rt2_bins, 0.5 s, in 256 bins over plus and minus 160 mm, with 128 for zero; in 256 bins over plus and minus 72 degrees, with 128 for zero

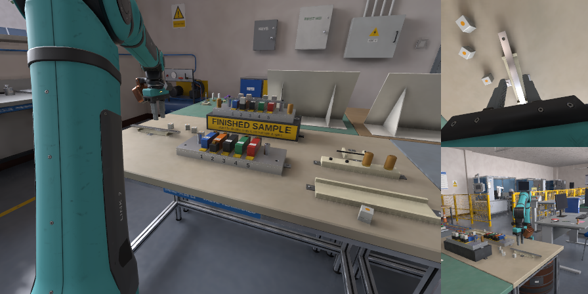R 722 391 882, 0 -1 -100, -100 4 0, 34. Base. Camera 24 -192 1107, 85 35 -39, 38 -92 1

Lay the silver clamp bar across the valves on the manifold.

0 128 129 120 128 128 129 176 128 128 128
